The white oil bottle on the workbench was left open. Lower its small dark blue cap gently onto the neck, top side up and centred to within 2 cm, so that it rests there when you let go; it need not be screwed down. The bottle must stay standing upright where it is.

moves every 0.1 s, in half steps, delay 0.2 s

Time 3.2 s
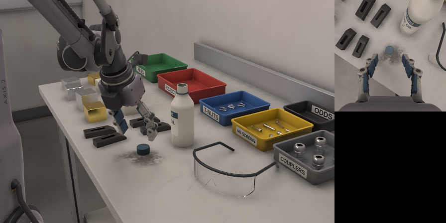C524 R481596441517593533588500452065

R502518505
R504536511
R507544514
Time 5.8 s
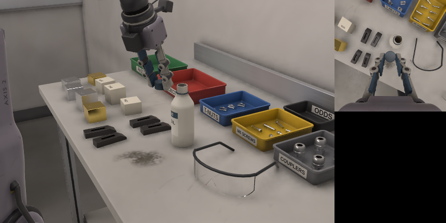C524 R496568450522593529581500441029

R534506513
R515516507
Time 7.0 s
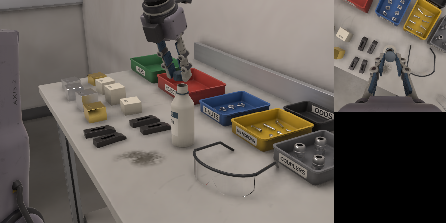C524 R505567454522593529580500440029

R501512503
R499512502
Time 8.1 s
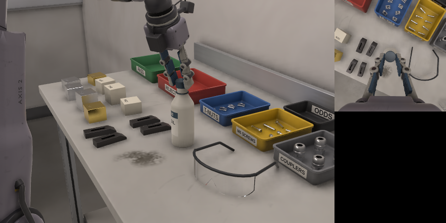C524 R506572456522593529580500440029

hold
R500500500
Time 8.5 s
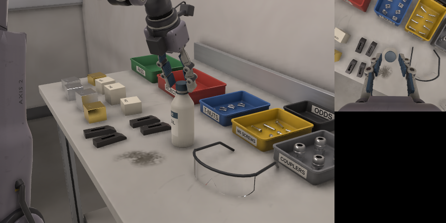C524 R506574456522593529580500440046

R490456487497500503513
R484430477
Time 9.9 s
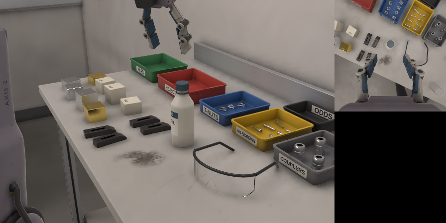C524 R500551448520594527580500440070

hold
hold
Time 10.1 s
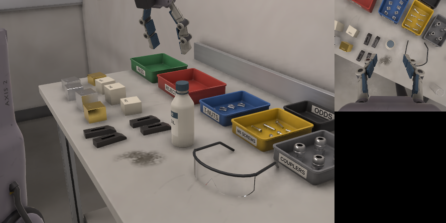C524 R500551448520594527580500440070

done
